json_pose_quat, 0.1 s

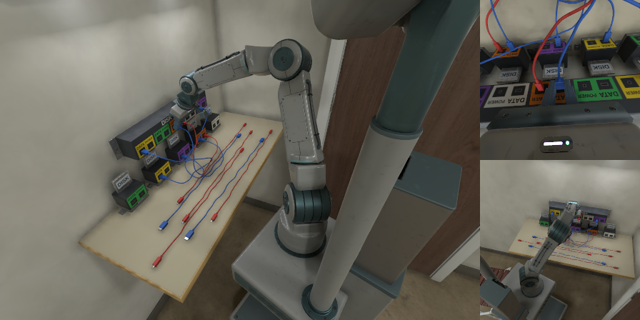R 661 -22 202, 49 13 -86, -26 97 0, 16. Base. Camera -93 442 676, 52 -58 -62, -77 -64 -4
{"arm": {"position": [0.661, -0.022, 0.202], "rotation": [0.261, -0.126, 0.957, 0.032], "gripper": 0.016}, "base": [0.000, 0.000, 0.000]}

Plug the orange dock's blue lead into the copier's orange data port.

{"arm": {"position": [0.660, -0.021, 0.202], "gripper": 0.031}}
